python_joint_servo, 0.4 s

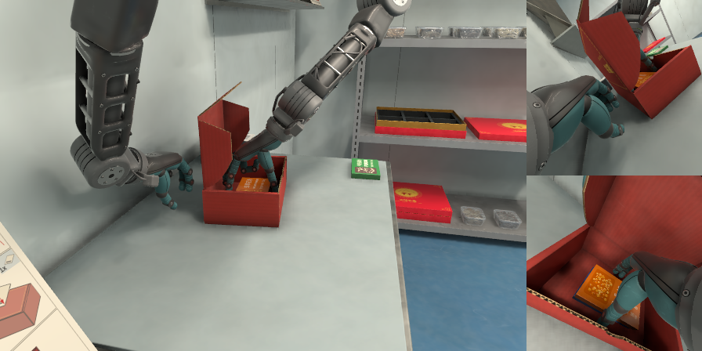R joints -25 9 -47 80 -59 -39 78, 178 -15 894, 0 0 -100, 99 13 0, 95, tips 15 -8 124, 24 101 126, 6 101 126, -10 39 63. L joints 29 30 -91 52 -26 51 40, 299 111 917, -7 -43 -90, 14 89 -43, 36, tips 15 -22 124, 24 -72 125, 6 -72 125, -10 -40 66. Torso joints 732. Base. Camera -63 823 1254, 23 -91 -35, -97 -25 0
right.servo_j([-0.443, 0.153, -0.817, 1.399, -1.038, -0.680, 1.356])
right.gripper.move(0.095)
right.move_thumb(0.015, -0.008, 0.124)
right.move_index(0.024, 0.101, 0.126)
right.move_middle(0.006, 0.101, 0.126)
right.move_ring(-0.010, 0.039, 0.063)
left.servo_j([0.502, 0.525, -1.581, 0.900, -0.449, 0.882, 0.695])
left.gripper.move(0.036)
left.move_thumb(0.015, -0.022, 0.124)
left.move_index(0.024, -0.072, 0.125)
left.move_middle(0.006, -0.072, 0.125)
left.move_ring(-0.010, -0.040, 0.066)
torso.move(0.732)
base.move(0.000, 0.000, 0.000)

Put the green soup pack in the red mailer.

right.servo_j([-0.498, 0.210, -0.833, 1.573, -0.960, -0.754, 1.256])
right.gripper.move(0.094)
right.move_middle(0.006, 0.102, 0.126)
right.move_ring(-0.010, 0.041, 0.065)
left.servo_j([0.502, 0.529, -1.582, 0.907, -0.449, 0.879, 0.697])
left.move_thumb(0.015, -0.022, 0.125)
left.move_ring(-0.010, -0.040, 0.065)
